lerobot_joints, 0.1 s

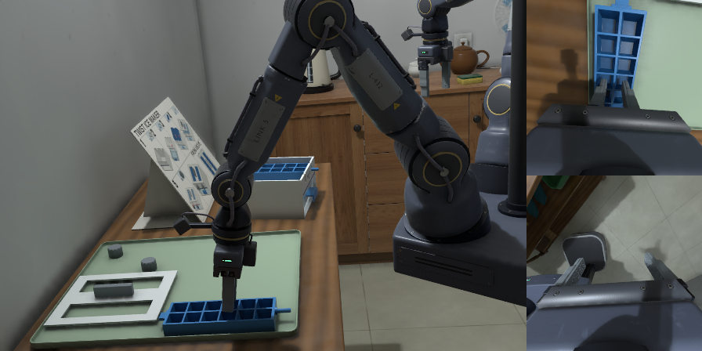R joints 15 0 -4 105 -20 70 -12, 347 -379 255, 0 0 -100, 0 -100 0, 110. L joints 45 21 -8 113 -17 23 -1, 303 511 51, 11 9 -99, 61 -79 0, 27. Torso joints 520. Base. Camera -455 1190 612, 65 -69 -31, -75 -66 -10
{"right_j1.pos": 15.0, "right_j2.pos": 0.1, "right_j3.pos": -3.5, "right_j4.pos": 105.1, "right_j5.pos": -20.2, "right_j6.pos": 69.5, "right_j7.pos": -12.2, "right_grip.pos": 100, "left_j1.pos": 44.6, "left_j2.pos": 21.2, "left_j3.pos": -8.4, "left_j4.pos": 112.6, "left_j5.pos": -17.5, "left_j6.pos": 23.3, "left_j7.pos": -0.6, "left_grip.pos": 24, "t1.pos": 519.8, "forward.pos": 0.0, "left.pos": 0.0, "turn_left.pos": 0.0}

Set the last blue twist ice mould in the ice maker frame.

{"right_j1.pos": 15.0, "right_j2.pos": 0.1, "right_j3.pos": -3.5, "right_j4.pos": 105.1, "right_j5.pos": -20.3, "right_j6.pos": 69.5, "right_j7.pos": -12.2, "right_grip.pos": 100, "left_j1.pos": 44.8, "left_j2.pos": 23.7, "left_j3.pos": -8.8, "left_j4.pos": 112.3, "left_j5.pos": -17.6, "left_j6.pos": 20.9, "left_j7.pos": -0.4, "left_grip.pos": 24, "t1.pos": 519.8, "forward.pos": 0.0, "left.pos": 0.0, "turn_left.pos": 0.0}
